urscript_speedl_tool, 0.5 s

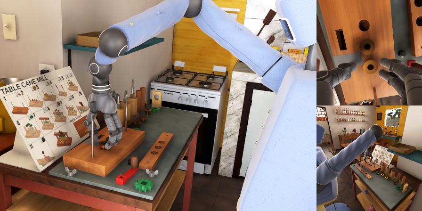R -163 489 1046, 4 100 2, 83 -3 -55, 51, tips 0 -40 177, 15 33 178, -15 34 178. Base. Camera 573, 2 32 95, 100 -6 0

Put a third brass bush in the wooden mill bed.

speedl(in_tool([0.163, 0.073, -0.045, 0.14, -0.04, 0.80]), a=5)
rq_move(178)
set_thumb([0.000, 0.010, 0.000])
set_index([0.000, 0.000, 0.000])
set_middle([0.000, 0.000, 0.000])
set_base([0.000, 0.000, 0.000])
